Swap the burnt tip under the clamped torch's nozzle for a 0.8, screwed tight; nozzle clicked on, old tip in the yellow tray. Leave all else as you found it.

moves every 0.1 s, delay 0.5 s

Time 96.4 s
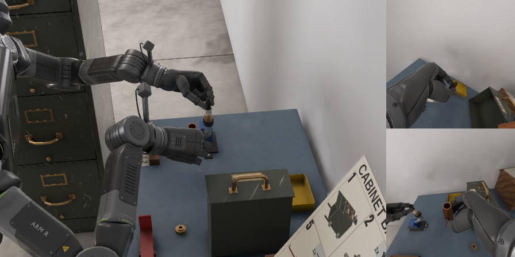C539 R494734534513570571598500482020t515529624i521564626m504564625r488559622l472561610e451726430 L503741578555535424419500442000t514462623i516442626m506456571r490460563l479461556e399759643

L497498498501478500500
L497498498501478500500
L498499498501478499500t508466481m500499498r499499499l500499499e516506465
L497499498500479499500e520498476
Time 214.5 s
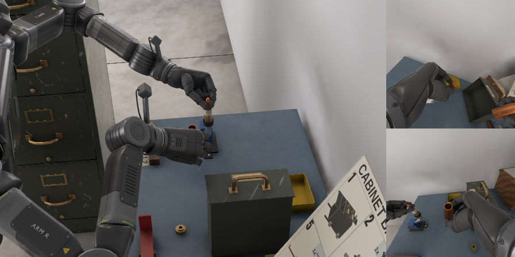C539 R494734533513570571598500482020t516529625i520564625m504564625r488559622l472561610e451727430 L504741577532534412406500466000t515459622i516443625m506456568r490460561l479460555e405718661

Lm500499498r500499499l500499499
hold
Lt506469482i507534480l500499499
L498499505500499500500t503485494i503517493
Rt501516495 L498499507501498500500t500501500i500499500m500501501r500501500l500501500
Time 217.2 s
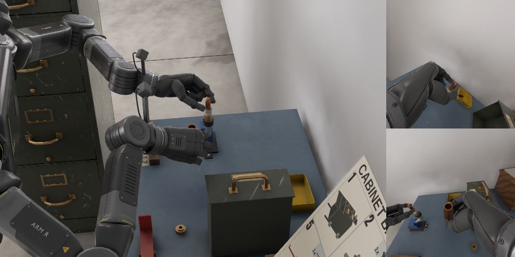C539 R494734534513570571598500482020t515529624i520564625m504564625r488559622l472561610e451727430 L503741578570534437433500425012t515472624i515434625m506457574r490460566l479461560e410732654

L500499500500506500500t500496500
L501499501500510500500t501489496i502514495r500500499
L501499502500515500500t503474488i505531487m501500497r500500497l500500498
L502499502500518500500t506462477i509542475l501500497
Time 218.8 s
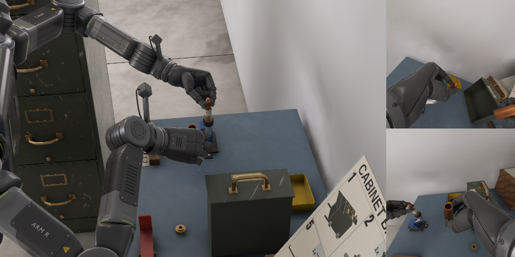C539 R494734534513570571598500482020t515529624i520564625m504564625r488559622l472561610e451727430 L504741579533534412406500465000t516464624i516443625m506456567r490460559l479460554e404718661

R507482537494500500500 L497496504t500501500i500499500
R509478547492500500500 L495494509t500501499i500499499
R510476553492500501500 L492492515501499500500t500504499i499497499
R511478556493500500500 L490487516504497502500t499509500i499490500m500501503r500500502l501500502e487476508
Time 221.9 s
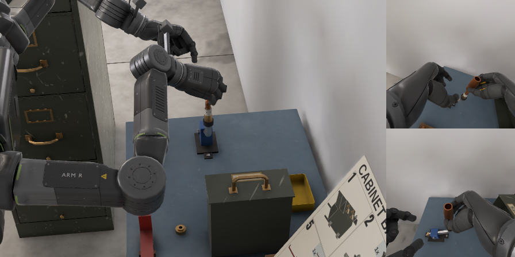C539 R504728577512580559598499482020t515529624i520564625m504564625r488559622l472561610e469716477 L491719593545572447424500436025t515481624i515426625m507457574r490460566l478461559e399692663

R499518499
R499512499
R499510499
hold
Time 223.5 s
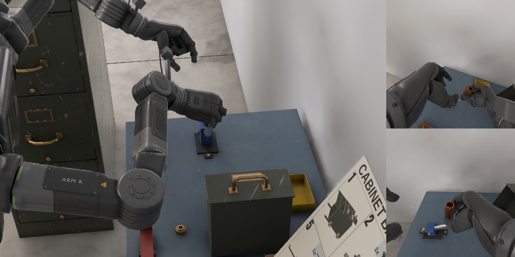C539 R504745577512580559598498483017t516532623i522565626m503564625r488559622l472560610e468722475 L490719593545572447424500436025t515481624i515426625m507457574r490460566l478461559e399691663

hold
R500519498498500501500 L502500499
hold
hold
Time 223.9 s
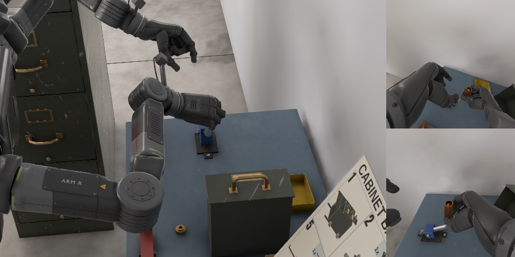C539 R504747577519579559598489483016t519533623i522565626m503563624r488557622l472559609e467724474 L490719593545572447424500436025t515481624i515426625m507457574r490460566l478461559e399691663

hold
R502511498499501505500t499527488i497481494m500491497
R503507498500501508500t500499500i500499500m500499500
R504502499500501510500i500501500m500501500r500501500l500501500
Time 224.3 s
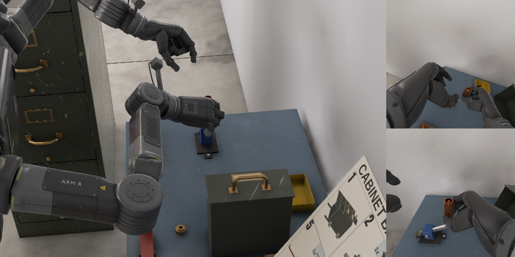C539 R503749577523578558597484483016t523535622i524566626m504565624r488557622l472559609e467725474 L490719593545572447424500436025t515481624i515426625m507457574r490460566l478461559e399691663

R504498499500501510500t500499500i500501500m500502500r500502500l500502500
R503493499501500507500t499500499i500502499m500503500r500503500l500503500
R501493499501500504500t500500499i500503500m500503500r500504500l500504500
R500494498t497492500i499507499m500508500r500511500l501510500
Rt494485501i498511500m500513501r500514500l500516500
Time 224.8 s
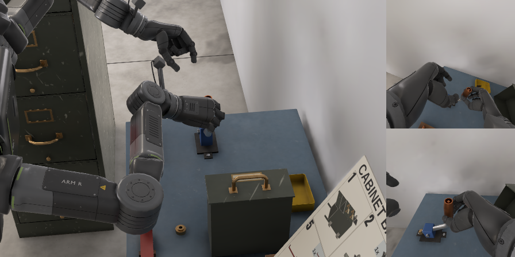C539 R503749576519579558598490483018t524533623i524567626m504565625r488557622l472559609e467725474 L490719593545572447424500436025t515481624i515426625m507457574r490460566l478461559e399691663

R499496495t492479501i498514500m500517501r500518500l498519500
R498496493t495481501i499516500m500518501r500520500l499521499
R497493486i499510500m500511500r500516500l501514499
R496491480501500500500t499495500m500504499
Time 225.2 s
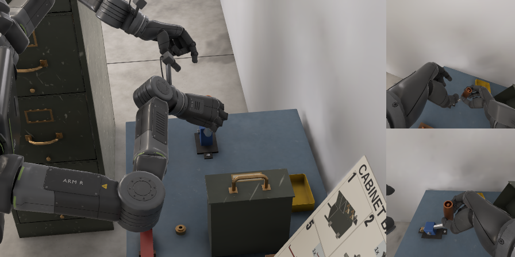C539 R504748577512580559598498483026t523528623i524569626m504568625r488561622l472563610e467724474 L491719593545572447424500436025t515481624i515426625m507457574r490460566l478461559e399691663

R495489473502500500500l501502499
R494487467504500500500m500499500
R492484458507500500500
R491480451509500500500
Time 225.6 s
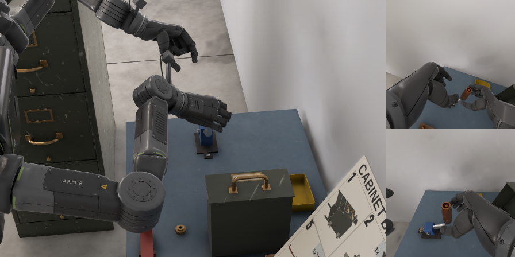C539 R504747575512580559598498482066t516507624i522587626m504588626r488584622l471588610e467723473 L491719593545572447424500436025t515481624i515426625m507457574r490460566l478461559e399691663

R491479448509500499500
R492480452508500499500
R493485464506499500500
R495490475504499500500
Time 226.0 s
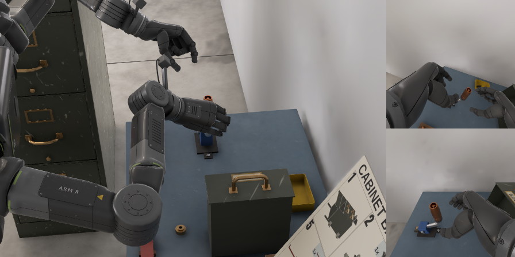C539 R502743565512578561598498482070t515504624i521589626m504590625r488589622l473589609e467722464 L491719593545572447424500436025t515481624i515426625m507457574r490460566l478461559e399691663

R497495488502500500500
R499497495
hold
hold
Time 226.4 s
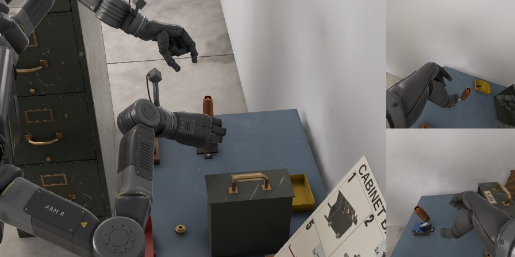C539 R499735546513570570598499482070t515504624i521589626m504589625r488590622l473588609e460722443 L491719593545572447423500436025t515481624i515426625m507457574r490460566l478461559e399691663

hold
hold
R498500500
hold
hold
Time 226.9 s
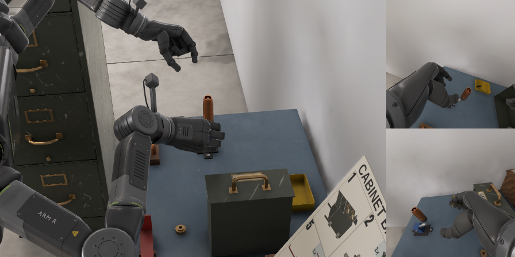C539 R498733542513568572598500482070t515504624i521589626m504589625r488590622l473588609e457722436 L491719593545572447424500436025t515481624i515426625m507457574r490460566l478461559e399691663

hold
hold
hold
hold
hold
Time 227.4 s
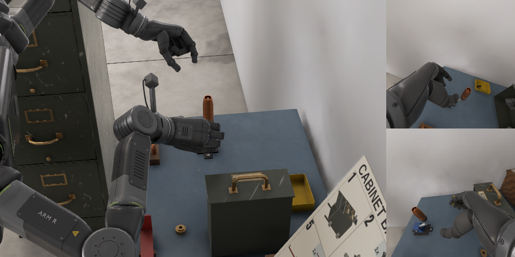C539 R498733542513569572598500482070t515504624i521589626m504589625r488590622l473588609e457722436 L491719593545572447424500436025t515481624i515426625m507457574r490460566l478461559e399691663

hold
hold
hold
hold
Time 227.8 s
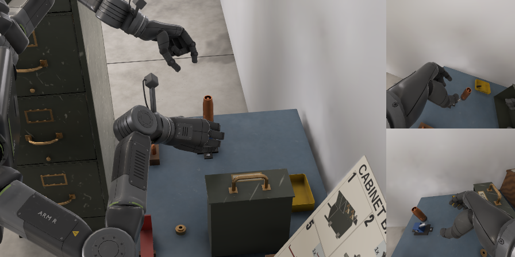C539 R498733542513569572598500482070t515504624i521589626m504589625r488590622l473588609e457722436 L491719593545572447424500436025t515481624i515426625m507457574r490460566l478461559e399691663

hold
hold
hold
hold
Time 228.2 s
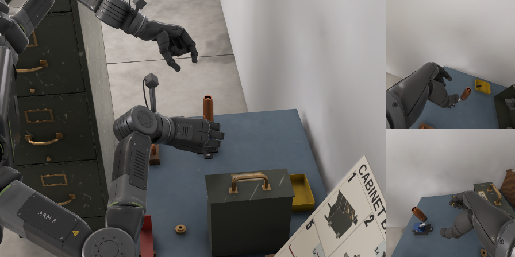C539 R498733542513569572598500482070t515504624i521589626m504589625r488590622l473588609e457722436 L491719593545572447424500436025t515481624i515426625m507457574r490460566l478461559e399691663

done
